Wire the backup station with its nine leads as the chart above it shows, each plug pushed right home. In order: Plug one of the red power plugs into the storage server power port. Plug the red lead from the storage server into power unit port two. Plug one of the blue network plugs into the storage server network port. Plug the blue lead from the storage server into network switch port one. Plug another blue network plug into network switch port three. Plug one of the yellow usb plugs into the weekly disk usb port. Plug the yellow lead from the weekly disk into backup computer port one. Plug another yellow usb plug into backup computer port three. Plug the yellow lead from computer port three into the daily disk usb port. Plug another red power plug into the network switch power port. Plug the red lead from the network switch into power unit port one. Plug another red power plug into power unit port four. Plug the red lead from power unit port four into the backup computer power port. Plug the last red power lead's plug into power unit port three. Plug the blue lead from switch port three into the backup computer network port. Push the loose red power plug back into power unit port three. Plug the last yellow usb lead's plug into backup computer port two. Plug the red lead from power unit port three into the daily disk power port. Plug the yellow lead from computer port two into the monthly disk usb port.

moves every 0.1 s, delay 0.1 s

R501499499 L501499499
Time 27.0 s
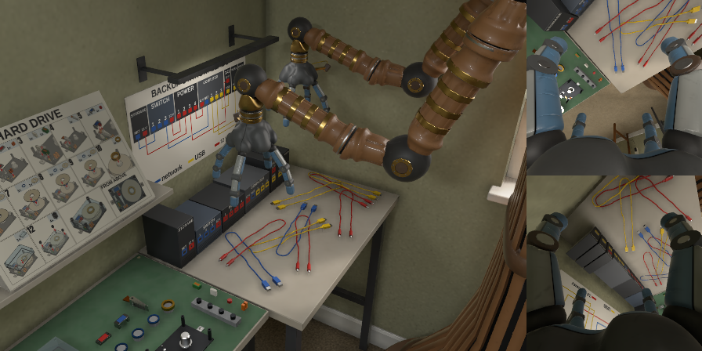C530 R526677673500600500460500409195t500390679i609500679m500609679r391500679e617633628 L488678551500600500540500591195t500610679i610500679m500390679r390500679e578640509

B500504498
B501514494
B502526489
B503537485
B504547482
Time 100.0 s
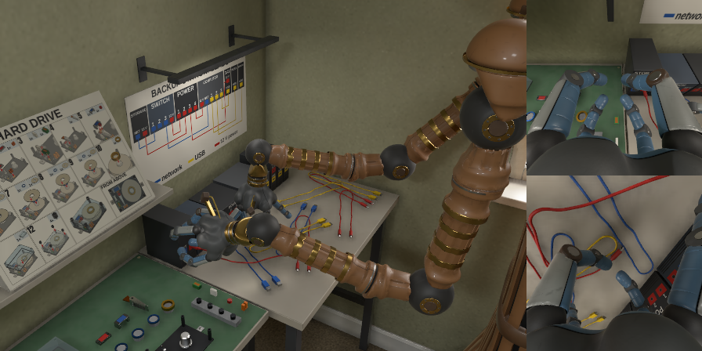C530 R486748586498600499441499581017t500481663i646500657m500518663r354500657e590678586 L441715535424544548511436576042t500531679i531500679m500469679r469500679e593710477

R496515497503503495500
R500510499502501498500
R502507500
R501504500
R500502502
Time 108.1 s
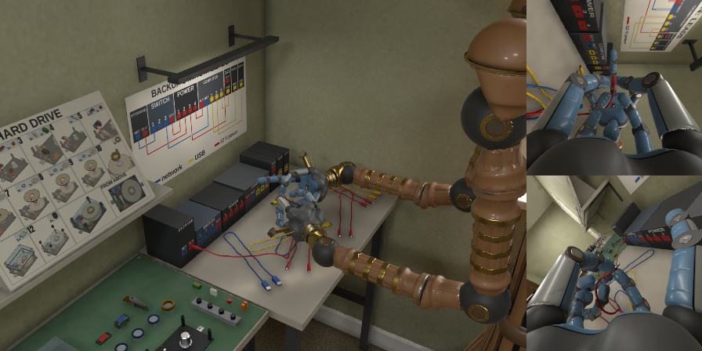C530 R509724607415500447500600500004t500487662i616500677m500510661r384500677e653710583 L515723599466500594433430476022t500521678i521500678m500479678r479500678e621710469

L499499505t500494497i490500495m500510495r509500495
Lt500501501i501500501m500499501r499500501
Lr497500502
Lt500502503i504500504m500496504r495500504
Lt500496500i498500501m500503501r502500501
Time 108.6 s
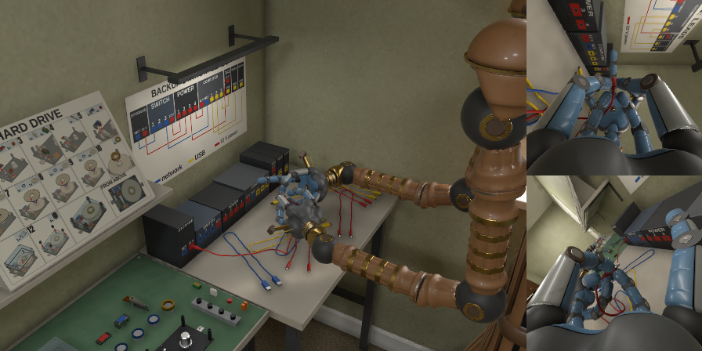C530 R509724607415500447500600500004t500487662i616500677m500510661r384500677e653710583 L514723600466500594433430476021t500521679i521500679m500480679r479500678e620710470

Lt500494500i495500500
L501499500t500494500i494500500m500506500r505500500
Lt500495500i495500500m500506500r505500500
Lt500495500i495500500m500506500r505500500
Lt500494500i499500500m500506500r505500500
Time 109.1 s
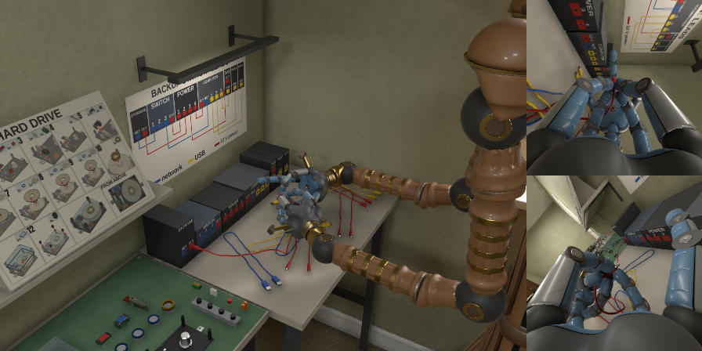C530 R509724607415500447500600500004t500487662i616500677m500510661r384500677e653710583 L514723600466500594433430476006t500513679i515500680m500487680r485500679e620710470

Lt500500499i500500499m500506499r505500500
Lm500502499r506500500
Lr506500499
R501499499 Lr508500500
Lm499501499r509500500
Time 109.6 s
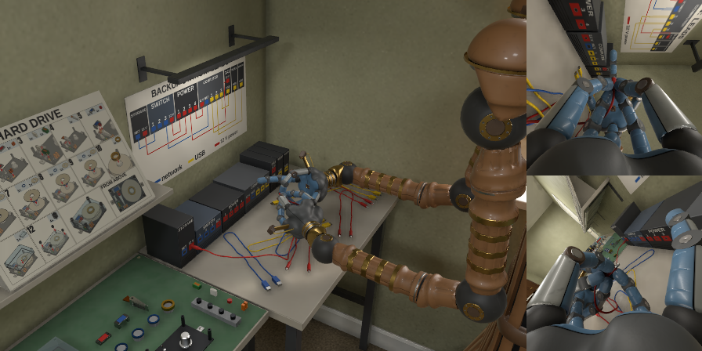C530 R509724607415500447500600500004t500487662i616500677m500510661r384500677e653710583 L514723600466500594433430476006t500514679i516500679m501488680r490500681e620710470

Lm499503499
Lt500493496i489500494m499512493r513500490
Lt500486492i480500488m499522486r522500482
Lt500482489i473500483m499528481r528500476
Lt500486492i478500486m499523485r524500482
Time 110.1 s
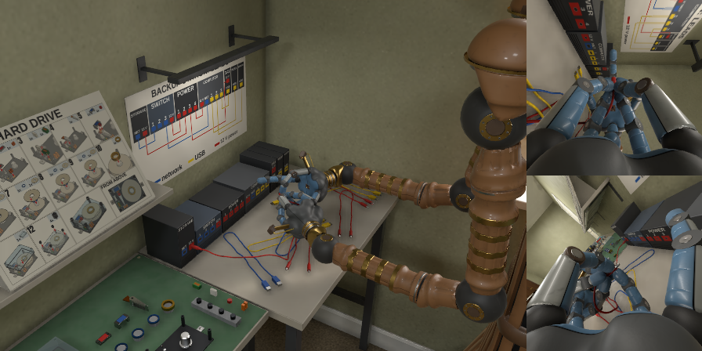C530 R509724607415500448500600500004t500487662i616500677m500510661r384500677e653710583 L515723600466500594433430476000t500511677i514500678m500491678r493500679e620710470

Lt500490494i482500490m500519488r519500487
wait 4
Lt500489493i481500488m500520487r521500486
Lt500490494i483500489m500519488r520500487
hold
Li483500490
hold
Rt500510492m499484487
Rt500504497m500494496
Rt500499500m500501500
Rt500498500
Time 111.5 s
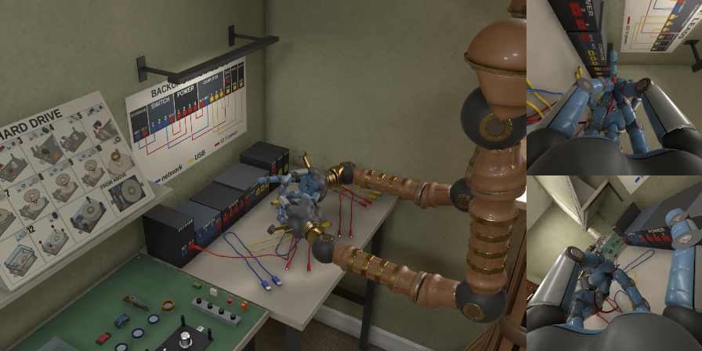C530 R509724607415500448500600500004t500486662i616500677m500510662r384500677e653710583 L514723600466500594433430476000t500511677i514500678m500491678r493500679e620710470

Rt500498500m500502500
Rt500497500m500503500
Rt500494500i507500497m500508500r493500497
Rt500493501i518500490m500510501r482500490
Rt500495500i520500488r480500489
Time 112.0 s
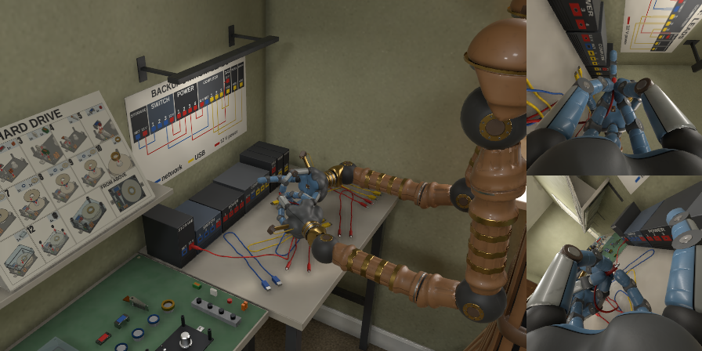C530 R509724607415500447500600500018t500480662i623500674m500517661r378500674e653710583 L514723600466500594433430476000t500511677i514500678m500491678r493500679e620710470

Rt500498500i518500488r480500487
Ri513500490r486500490
Rt500500501i510500493r493500495
R502499499i507500495r492500494 Lt500488493i480500488m500521486r522500485
R505499501r491499493 Lt500486492i477500486m500523484r524500483
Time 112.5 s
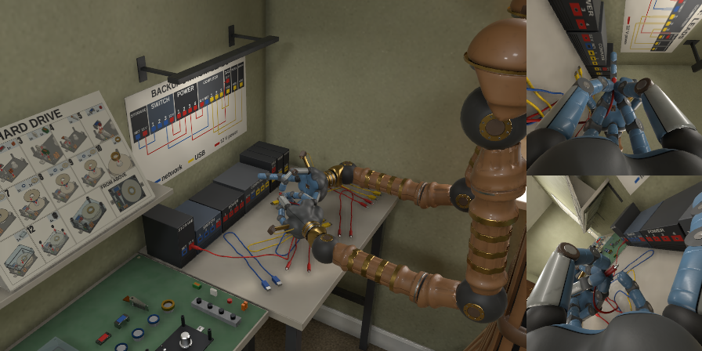C530 R509724607415500448500600500024t500478663i645500658m500522663r364501666e653710583 L515723600466500594433430476000t500511677i514500678m500491678r493500679e620710470

R510499504r490499491 L500499500500500501500t500485490i475500484m500526482r527500481
R517498508r489499491 L498500500497500503500
R523495513502500498500i501500499r489499490 L495501500494499506500
R526488518508502495500r489499489 L491502500489497512500t500487492i478500486m500522485r523500484
R525479521513504492500r495499495 L488503499484495516500t500490495i483500490m500518489r519500488
